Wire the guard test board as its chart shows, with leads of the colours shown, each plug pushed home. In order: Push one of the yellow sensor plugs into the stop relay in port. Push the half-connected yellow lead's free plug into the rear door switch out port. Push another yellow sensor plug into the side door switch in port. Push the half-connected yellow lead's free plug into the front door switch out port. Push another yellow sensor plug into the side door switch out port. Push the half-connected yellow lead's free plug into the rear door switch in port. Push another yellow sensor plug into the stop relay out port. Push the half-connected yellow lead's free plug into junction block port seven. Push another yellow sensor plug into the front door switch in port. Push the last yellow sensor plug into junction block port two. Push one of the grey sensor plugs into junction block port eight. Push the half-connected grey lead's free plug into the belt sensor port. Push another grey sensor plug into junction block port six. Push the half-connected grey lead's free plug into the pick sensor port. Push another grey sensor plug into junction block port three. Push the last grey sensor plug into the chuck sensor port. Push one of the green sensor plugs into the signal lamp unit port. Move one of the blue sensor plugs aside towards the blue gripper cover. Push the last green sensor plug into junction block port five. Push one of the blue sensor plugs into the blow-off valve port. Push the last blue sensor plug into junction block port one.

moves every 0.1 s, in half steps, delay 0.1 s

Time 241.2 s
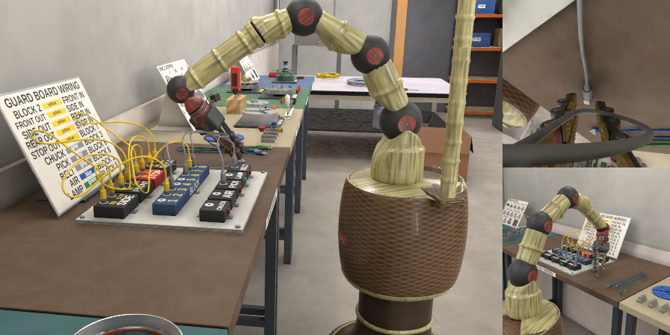C515 R483605678557575533427528562024e534498659

R506514497
R504510497
hold
hold
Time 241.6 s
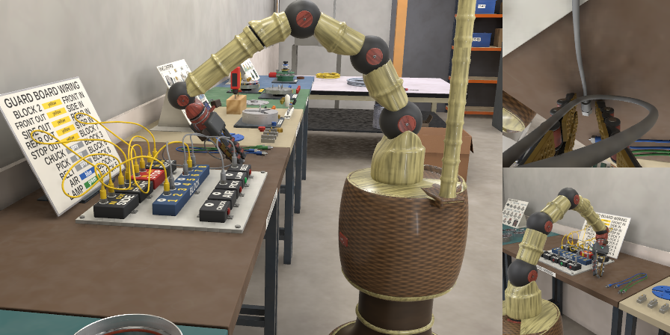C515 R483608677557575533427528562024e533499659

R503502499500500500476
hold
hold
hold
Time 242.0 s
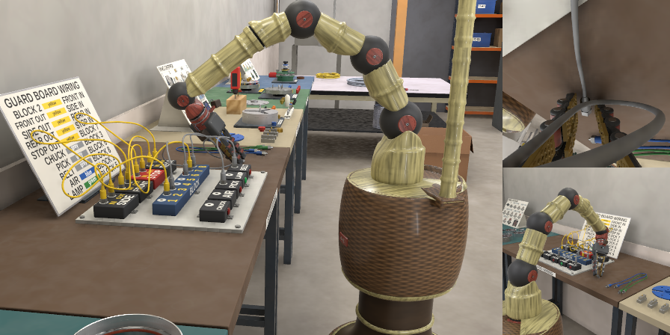C515 R483608677557575534427527562024e533499659

hold
hold
hold
hold
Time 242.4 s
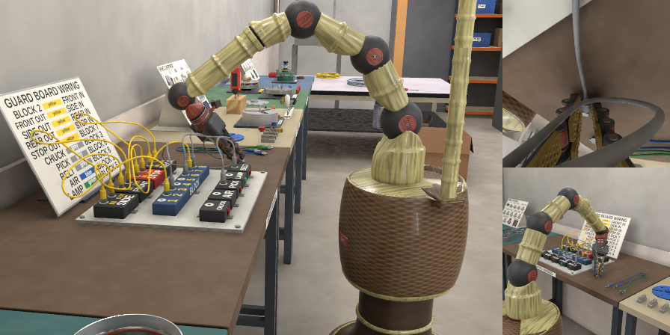C515 R484608677557575534427528562013e533500659

hold
hold
hold
hold
R497490526
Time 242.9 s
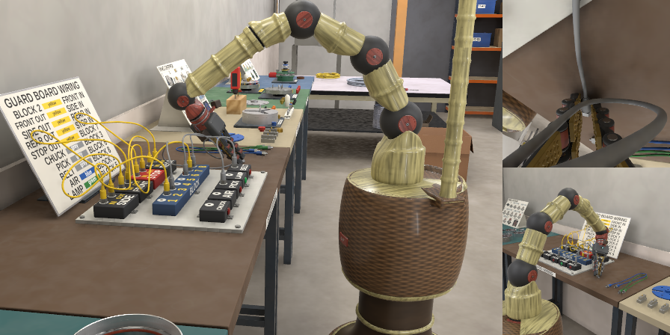C515 R484608677557575533427528562012e533500659

R491480550
R473468574
R451462580
R424464568
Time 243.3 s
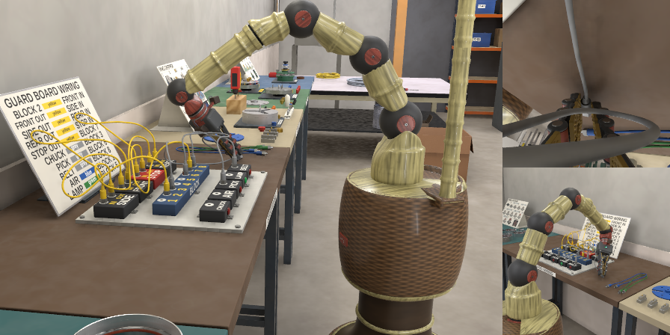C515 R481605685557575533427528562012e533499663

R406470546502500501500
R394468522
R396462502503500506500
R411446476505504516500
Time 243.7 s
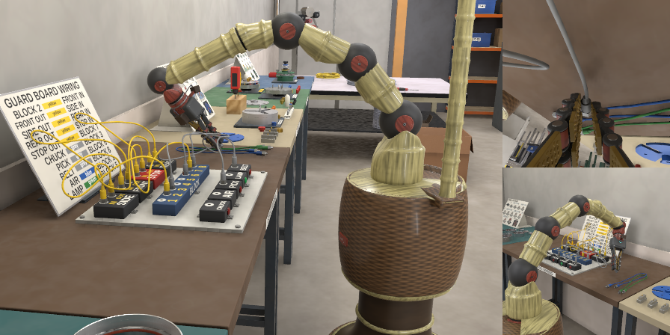C515 R462599696557576532427528563012e522510668

R428428456507506529500
R450414438508508536500
R471408429507510538500
R484410421505512537500
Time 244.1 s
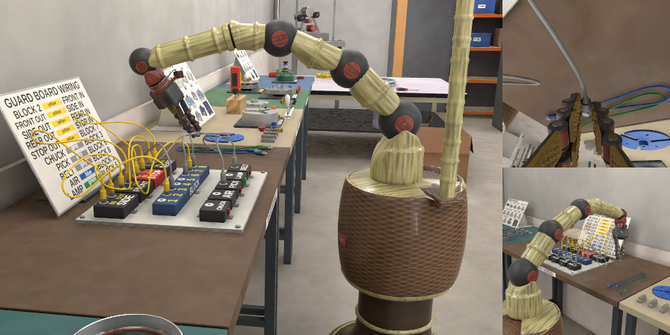C515 R446587689545583534427513567012e520511664

R492414418503512536500
R501424411501514535500
R509434405500514534500
R516446397499514536500
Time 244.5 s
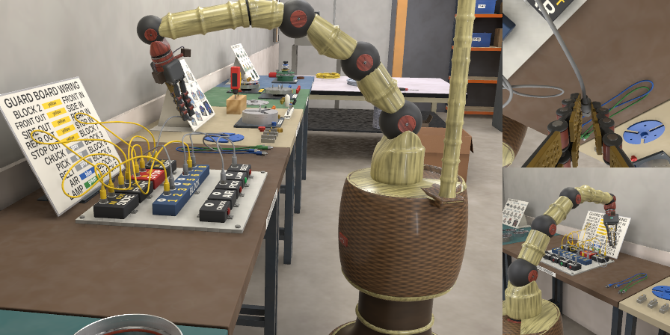C515 R444570672526591533432492573012e531497657

R520454392499514536500
R524466390496514537500
R527474389494514536500
R530484391492514535500
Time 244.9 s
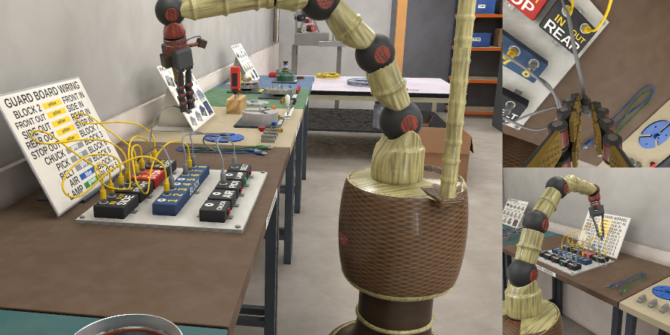C515 R447561650505595532444476579012e547485650

R533490390491514534500
R535496391491514534500
R535500391489514533500
R534504393489514533500
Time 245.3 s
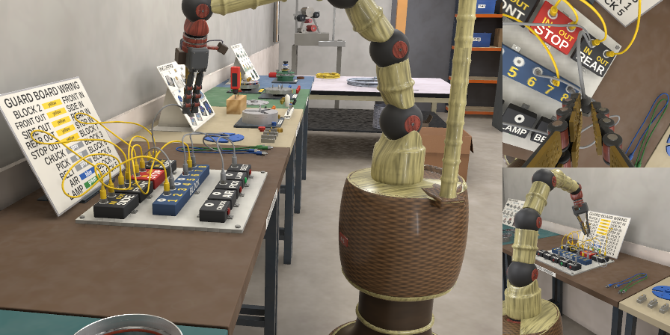C515 R453559627484595528459468585012e562478644

R535506394486514533500
R535508394486514533500
R536506397484512533500
R534506400484510530500
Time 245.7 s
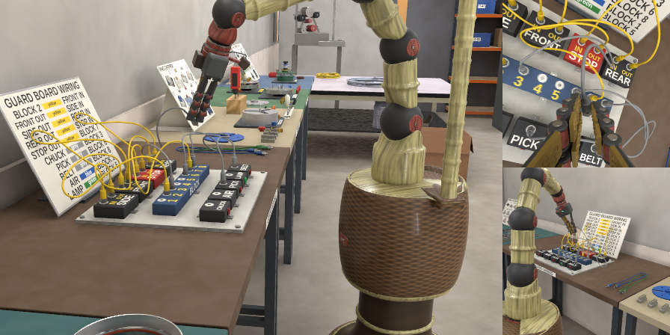C515 R460561604464590524476467591012e574475641

R532506404485510528500
R530506407485510528500
R529508409483510527500
R529510413484508525500
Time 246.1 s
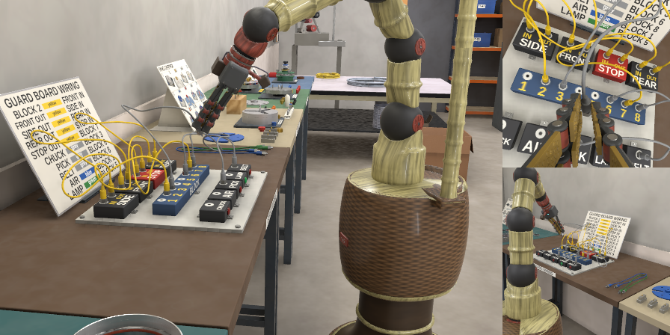C515 R466563584448583518490473596012e580475637

R529516418484508525500
R527522421484506525500
R524528427483506523500
R521538436483506523500
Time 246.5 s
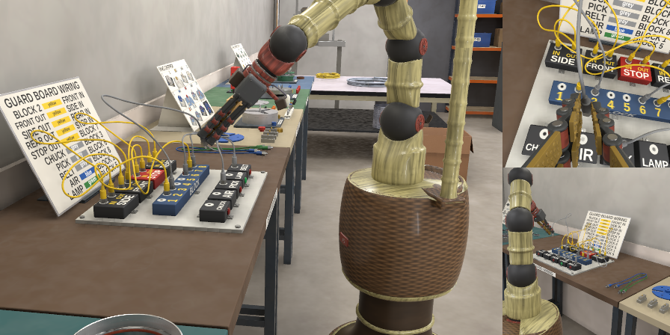C515 R472566566434574513500482598012e583478631

R518550446484504521500
R516564459485504519500
R512574470486502517500
R508574486489502512500
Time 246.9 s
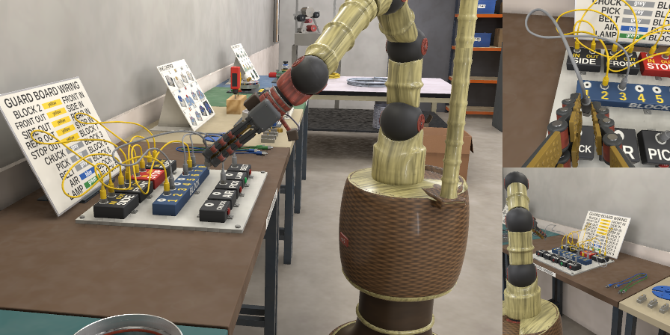C515 R476577554424565509506494600012e583484624

R505562496493500508500
R501532503496500503500
R502510505
hold
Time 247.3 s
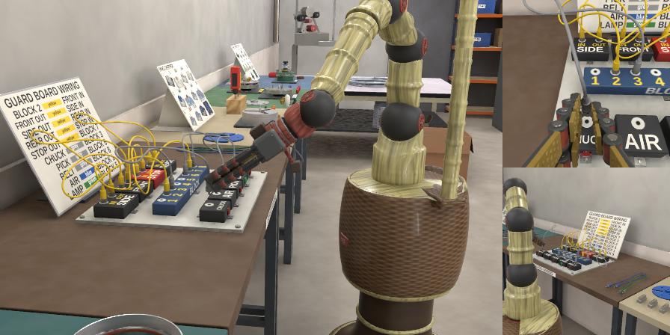C515 R477590551420560506507499600012e582490620

hold
hold
hold
hold
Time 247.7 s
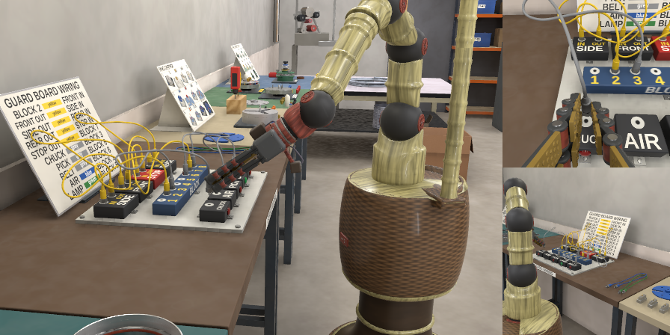C515 R477590551421561506507499600012e582490620

hold
R500496504
hold
hold
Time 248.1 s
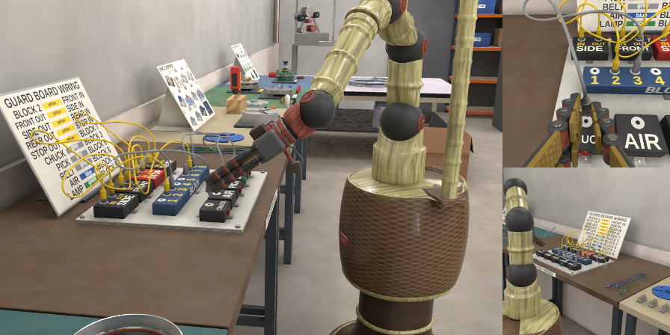C515 R477590551421561506507499600012e582490620

hold
hold
R503506499499500502500
R504518497497502501500
R503522499497502501500
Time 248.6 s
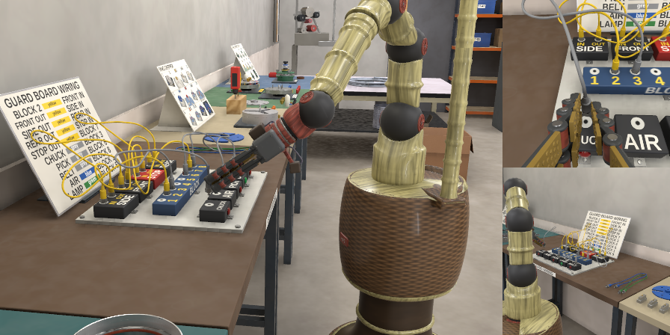C515 R477591551420560506507500600012e581490620

R502516501
R504508502
R504504502
R504506502
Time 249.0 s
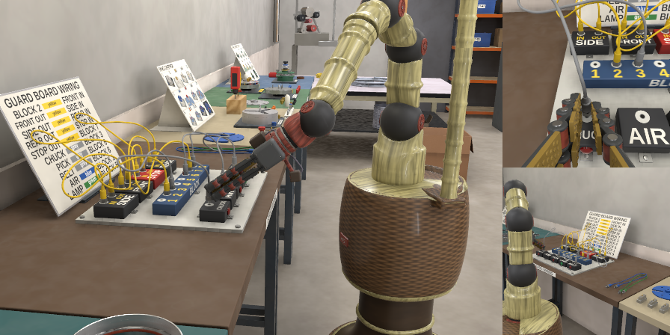C515 R477595551420560506508501600012e581492618

R501508503
hold
R501504503
hold
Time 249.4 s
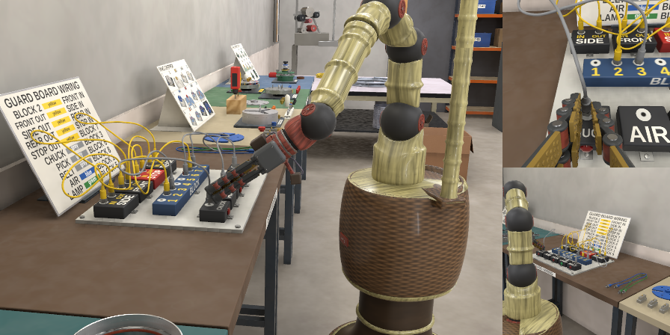C515 R477596551420560506508501600012e580493618

hold
R503510504
R503518504
R504524502
R504526502
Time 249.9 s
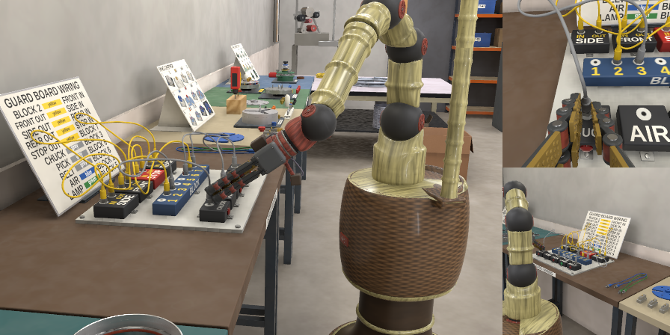C515 R477597551420559506508501600012e580493617

hold
hold
R503510504
R501502503
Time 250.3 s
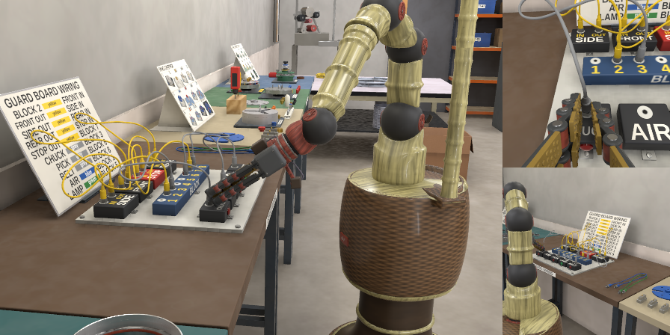C515 R477598551419559506508501600012e580494616

R500496504
R500494504
R501492503
hold
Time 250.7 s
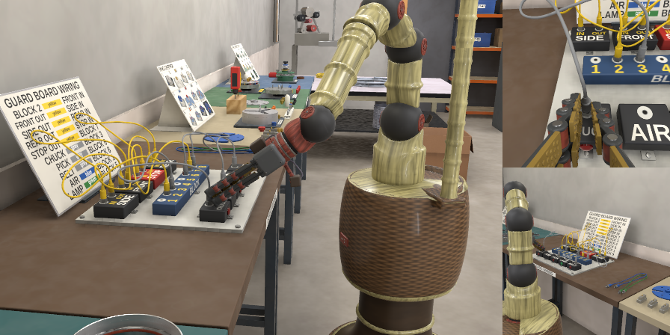C515 R477598551421560506508500600012e580493617

hold
R501492503499500502511
hold
hold
hold
